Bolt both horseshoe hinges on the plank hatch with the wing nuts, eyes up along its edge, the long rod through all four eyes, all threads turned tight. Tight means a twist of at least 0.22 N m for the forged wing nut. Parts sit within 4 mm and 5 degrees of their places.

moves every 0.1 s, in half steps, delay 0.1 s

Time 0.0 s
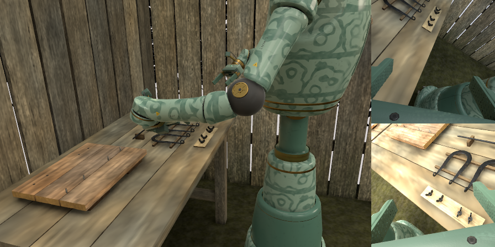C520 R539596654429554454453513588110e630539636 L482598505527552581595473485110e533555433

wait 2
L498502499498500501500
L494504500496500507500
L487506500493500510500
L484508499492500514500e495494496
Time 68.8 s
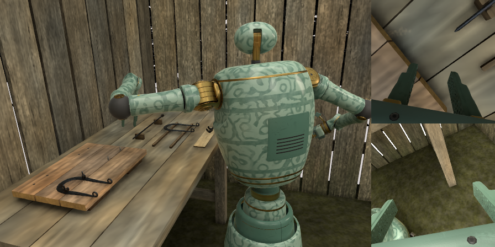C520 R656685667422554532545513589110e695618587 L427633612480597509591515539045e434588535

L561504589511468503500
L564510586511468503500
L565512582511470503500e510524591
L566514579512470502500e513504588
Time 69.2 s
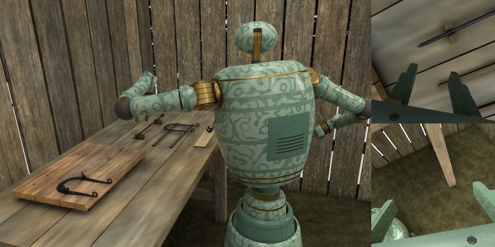C520 R656685667422554532545513589110e695618587 L440634631475596512579513560045e435595555

L568516579512468502500e518492591
L569518577512468502500e523490589
L570524573512470502500e530492586
L570530567514472502500e533490579
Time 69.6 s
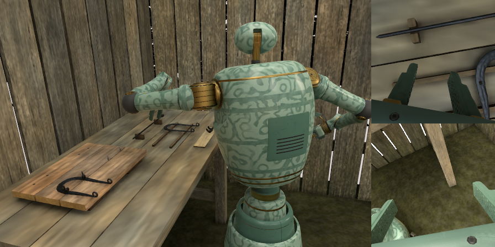C520 R656685667422554532545513589110e695618587 L453638646471595513564509576045e439593570

L569536563514472502500e538494576
L561536554511474499500e539498566
L549534544509480498500e536500555
L538528532508484500500e528498540
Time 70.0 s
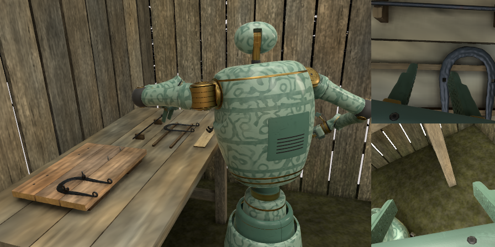C520 R656685667422554532545513589110e695618587 L467645659467593515548503588045e447592587

L527520521506490500500e519498527
L514508510
hold
L501498498500500500500
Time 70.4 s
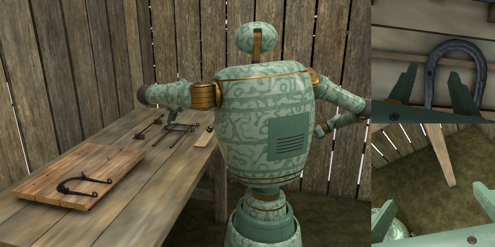C520 R656685667422554532545513589110e695618587 L472649663466593516542500591045e451592593

hold
hold
L498518499500500500497e500502500
L498536499e503506503
L500544500500500500497e503506503
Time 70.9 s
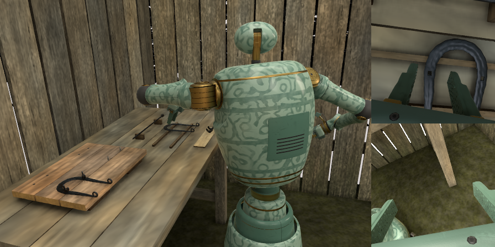C520 R656685667422554532545513589110e695618587 L471650663466593516542500591042e451592593

L501542498502500501494e503504503
L501534498e503504503
L499526498e503504503
L500514500
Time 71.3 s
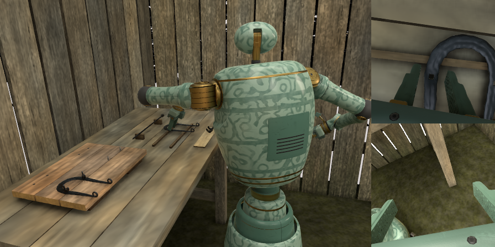C520 R656685667422554532545513589110e695618587 L471660663466592516542500591036e452593594

hold
L501500498
hold
hold
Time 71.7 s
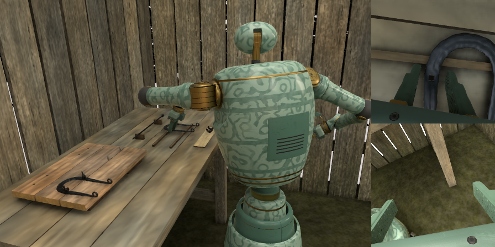C520 R656685667422554532545513589110e695618587 L471661663466593516542499591036e452593594

L500498500
hold
L500496500
hold
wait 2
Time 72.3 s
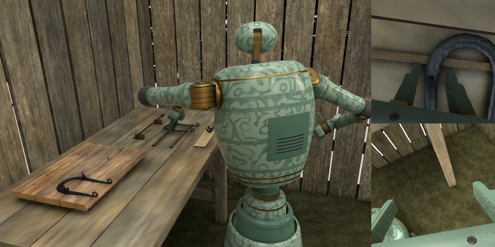C520 R656685667422554532545513589110e695618587 L471661663466593516542499591036e452593594

hold
L500502500500500500464
hold
hold
hold
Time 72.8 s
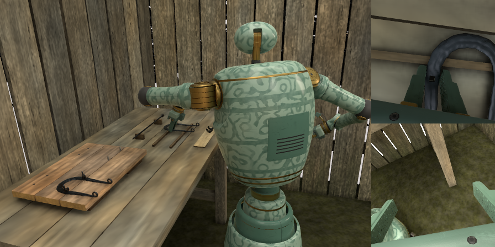C520 R656685667422554532545513589110e695618587 L471661663466592516542500591021e452593594

L501496498
L501476498
L497450497
L485432487
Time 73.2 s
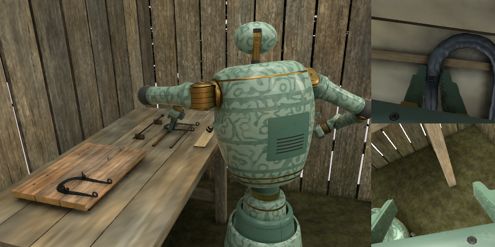C520 R656685667422554532545513589110e695618587 L471658663466593516542500591021e452592594

L469424470
L448432451
L434442436
L426456425
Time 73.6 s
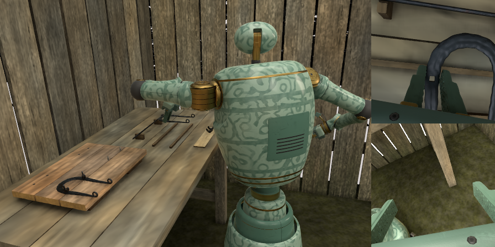C520 R656685667422554532545513589110e695618587 L463644655466592516542500591021e446584587

L426466419500500500500
L427474415
L428480413
L431486410
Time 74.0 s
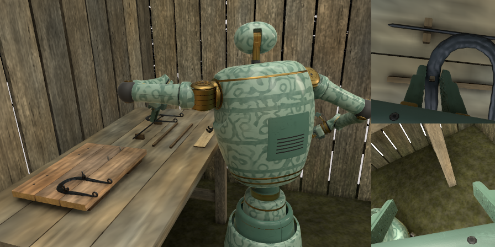C520 R656685667422554532545513589110e695618587 L446637636466592516543500590021e435580560

L434490409
L434494407
L437496404
L441500405501500498500
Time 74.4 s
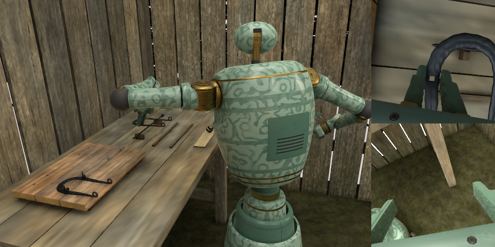C520 R656685667422554532545513589110e695618587 L433636618466592516543500590021e434581542

L444502403
L447504400
L451506399e536514396
L455510401e542520402
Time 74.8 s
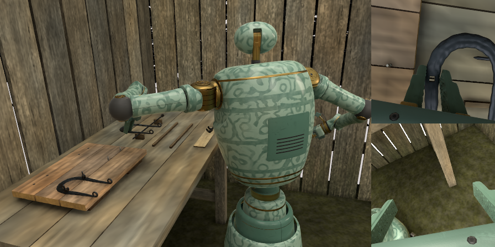C520 R656685667422554532545513589110e695618587 L421637597466593516543500590021e438584518

L459514402
L464516412
L470516420
L477512439502500501500
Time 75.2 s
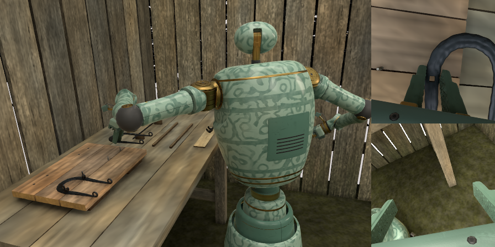C520 R656685667422554532545513589110e695618587 L412641575466593516543500590021e451587496

L485508454
L492504472
hold
hold
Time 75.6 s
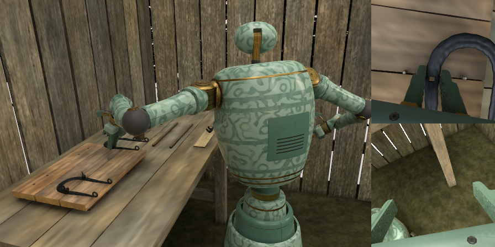C520 R656685667422554532545513589110e695618587 L409643568466592517543500590021e455588492

hold
L495500482
L486504464
L482506455502502499500
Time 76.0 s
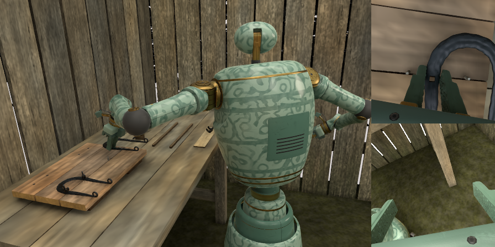C520 R656685667422554532545513589110e695618587 L408643566466593516543500590021e455588491

L485506460e523508480
L491510474e514508489
L497514489e505506497
L501512496e502508501
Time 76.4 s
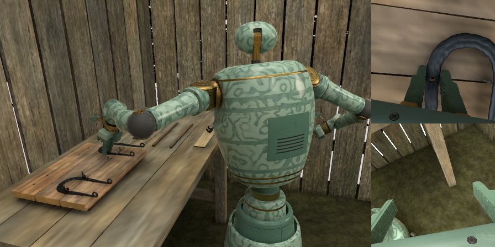C520 R656685667422554532545513589110e695618587 L405646559466593517544500590021e460589487

hold
hold
hold
L502498501
L500502500500502500500
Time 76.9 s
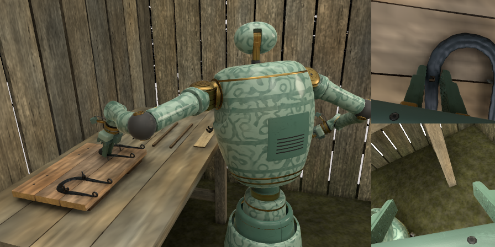C520 R656685667422554532545513589110e695618587 L405647559466593517544500590021e460590486

L501506498
L501508498
L502508501
L502506501
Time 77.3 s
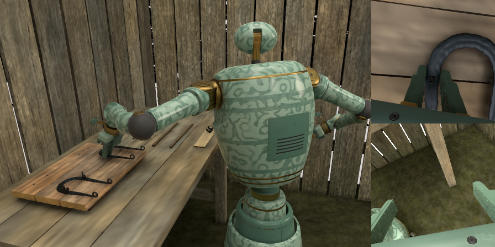C520 R656685667422554532545513589110e695618587 L405649558466593517545500590021e460590487

L502506501
L502508501
L500508500
L500508500
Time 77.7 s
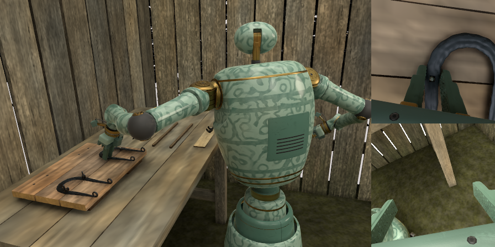C520 R656685667422554532545513589110e695618587 L405651559466593517545500590021e460590487

L502506501
hold
hold
L500498500
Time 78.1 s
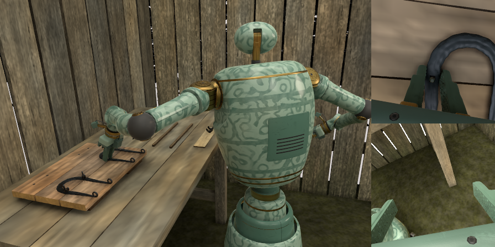C520 R656685667422554532545513589110e695618587 L405652559466592517545500589021e460590487

hold
hold
hold
L500500500500500500513
hold
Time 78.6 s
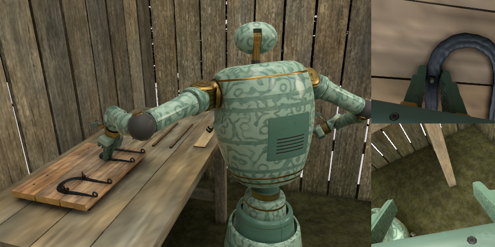C520 R656685667422554532545513589110e695618587 L405652559466593517545500589021e460590487

hold
hold
L502490499
L502466501
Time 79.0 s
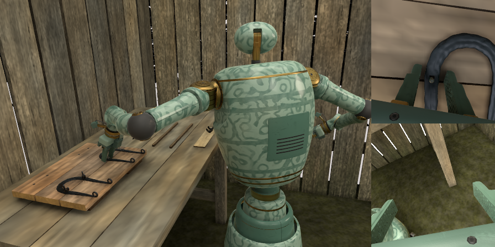C520 R656685667422554532545513589110e695618587 L405652559466593517545500589034e459590487

L507446511500504500500
L521442534496510499500
L535448559494516498503e468484530
L546458577494522498500e461492540
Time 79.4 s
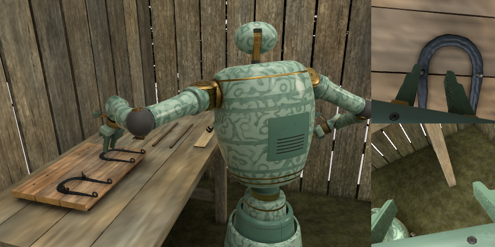C520 R656685667422554532545513589110e695618587 L409641564467593517549501587034e458587488

L554466585497524497503
L559476587497526495500
L563480588501526496500
L568484587505528497500
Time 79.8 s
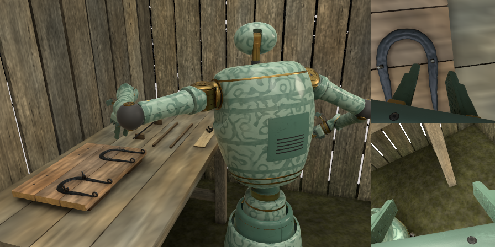C520 R656685667422554532545513589110e695618587 L420634582473594520564502577038e449585498

L570486586507528496503
L571488584507526496500
L575490583507526496500
L580492581508528494500
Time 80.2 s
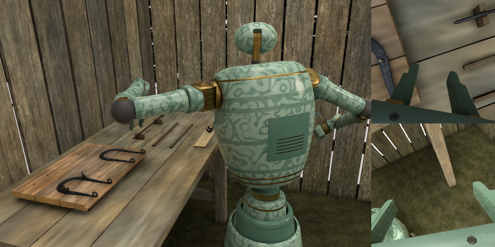C520 R656685667422554532545513589110e695618587 L435632601480593529578498563041e442584511

L579492576506528494504
L582494573506526495500
L585498570503526497500e480490588
L586500568501526496500e485486590
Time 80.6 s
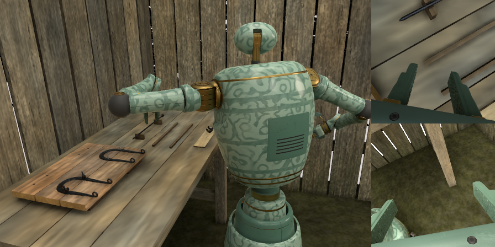C520 R656685667422554532545513589110e695618587 L453631617489593536589493546045e436583527

L585500563499526498503
L590506561496526499500
L591508559492526500500
L591508553487526500500
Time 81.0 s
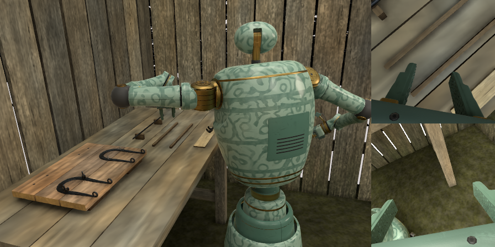C520 R656685667422554532545513589110e695618587 L472632631497594534596493528048e434580549

L592510549485524502503e529486619
L595514545480524502500e543482626
L594518543477526506500
L593520537477526506500
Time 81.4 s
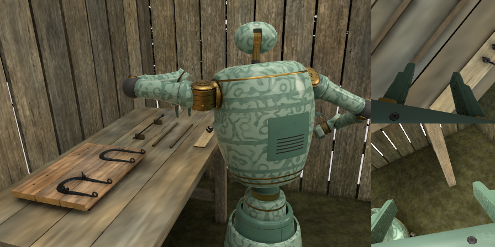C520 R656685667422554532545513589110e695618587 L495635643500598519600498508051e443577582

L594524535478524504503
L593530530480524502500
L588534527485524502500
L578536524489520501500
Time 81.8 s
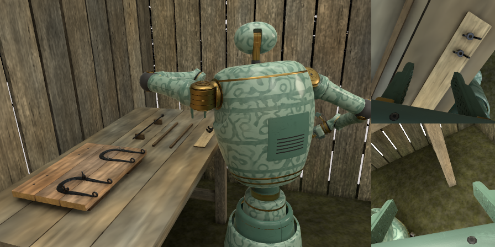C520 R656685667422554532545513589110e695618587 L515641650500600504599501490054e459578602

L561536519492516500500
L535538509
L512534502501504498500
L502520501
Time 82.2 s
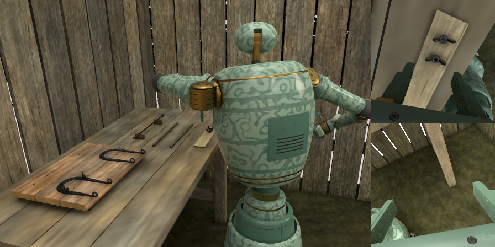C520 R656685667422554532545513589110e695618587 L524649653500600500598500482054e467583609

hold
hold
hold
L502522499500500500497
L507544498500500500493
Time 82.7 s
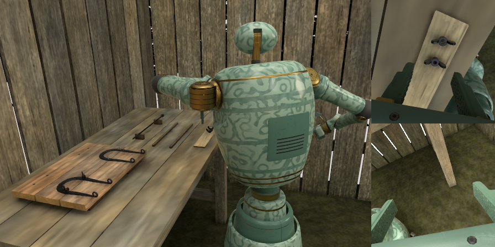C520 R656685667422554532545513589110e695618587 L524651653500600500598500482054e467584609

L506548500
L502536501
L499520498
hold
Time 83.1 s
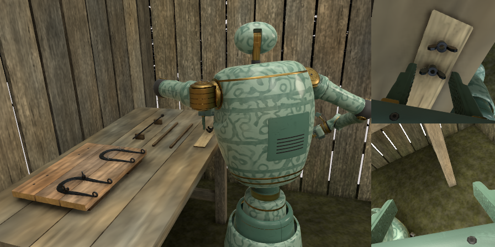C520 R656685667422554532545513589110e695618587 L525659653500600500598500482047e469589610

hold
hold
L500498500500500500479
hold
hold
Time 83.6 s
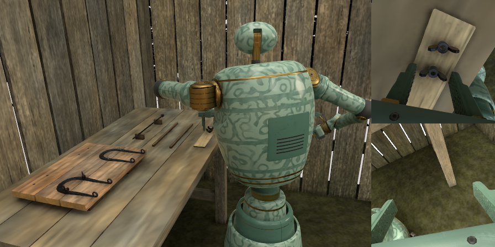C520 R656685667422554532545513589110e695618587 L525660653500600500598500482043e468589609

hold
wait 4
L501486498
L498464499500498500500
L487444496502492501500
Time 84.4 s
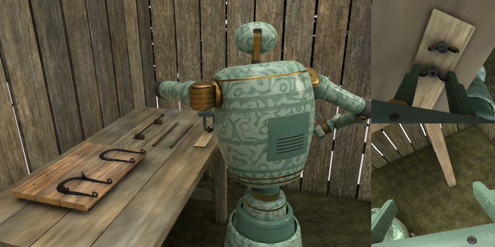C520 R656685667422554532545513589110e695618587 L525658653500600500598500482037e468587609

L466434490504484499500
L443432481506476495500
L424434475508468494500
L413440471512460495500
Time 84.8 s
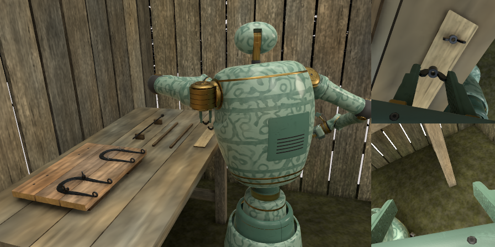C520 R656685667422554532545513589110e695618587 L516644650502600504600498496037e457580600

L407450468516458494500
L404460465519456493500
L399466461521454492500
L401472455523456492500
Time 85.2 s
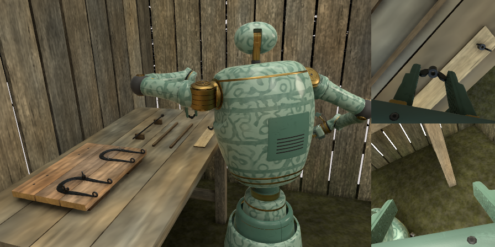C520 R656685667422554532545513589110e695618587 L498635644504599516597492523037e444579584

L402478451523456494500
L402484450518454495500
L404488446511454497500
L401490439509456498500
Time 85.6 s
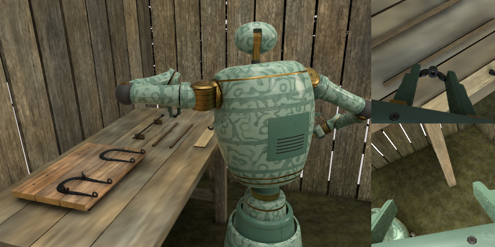C520 R656685667422554532545513589110e695618587 L474630633500594534581480555037e434581550

L405492436507456498500
L406496432503454497500
L409500429499454498500
L410502425497454497500
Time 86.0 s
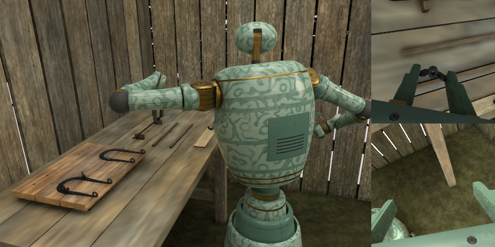C520 R656685667422554532545513589110e695618587 L456628620491593537562476575037e435582532

L415504422495456494500
L418506419492456493500
L420506413486454490500e522504442
L425506410483454487500e521508452
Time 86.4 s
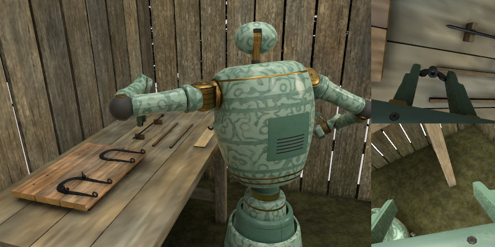C520 R656685667422554532545513589110e695618587 L435630601483595528528478593037e441582512

L430508408482454484500
L433508404481454482500
L437506404481454482500
L439506404484454483500
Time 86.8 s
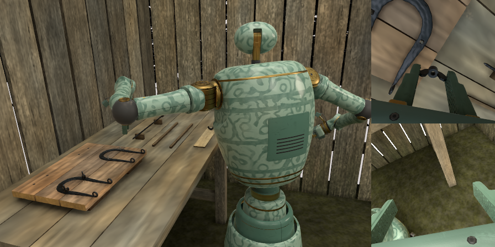C520 R656685667422554532545513589110e695618587 L422631583488598513497487599037e444583505

L444506408488454486500
L453510419491460489500e515502477
L463516435494468492500
L475524457495478494500
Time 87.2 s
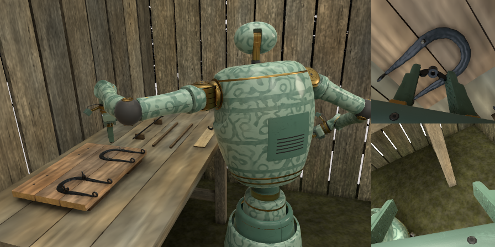C520 R656685667422554532545513589110e695618587 L410633563498600502464497593037e448582500

L489530480
L499526496
L500514500
hold
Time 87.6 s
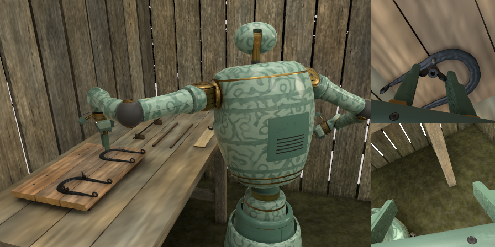C520 R656685667422554532545513589110e695618587 L407639558500600500455500589037e449583498

hold
hold
L502500501
L502506501
L502510501
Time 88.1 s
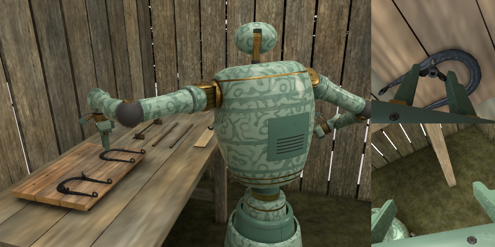C520 R656685667422554532545513589110e695618587 L407639558500600500455500589037e449583498

L501510502
L500510500
L500510500
L500510500
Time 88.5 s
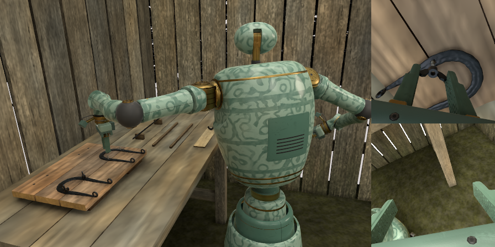C520 R656685667422554532545513589110e695618587 L407642558500600500455500589037e449583499

L500510500
L501510498
L501510498
L500510500
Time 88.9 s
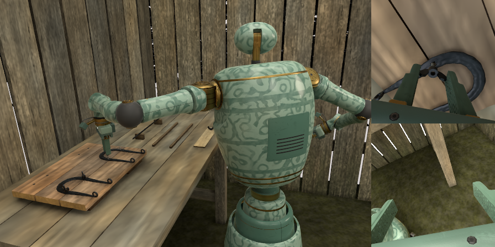C520 R656685667422554532545513589110e695618587 L407644558500600500455500589037e449583499

L500510500
L500510500
L501510498
L500514500
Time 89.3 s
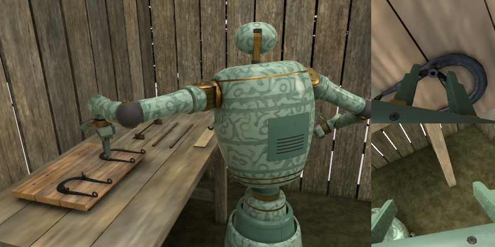C520 R656685667422554532545513589110e695618587 L407646558499600500455500589037e449583499

L500518500
L500500500
hold
hold
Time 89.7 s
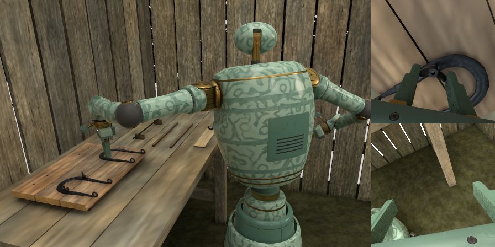C520 R656685667422554532545513589110e695618587 L407646558500600499455501589037e448584499

hold
hold
hold
L500500500
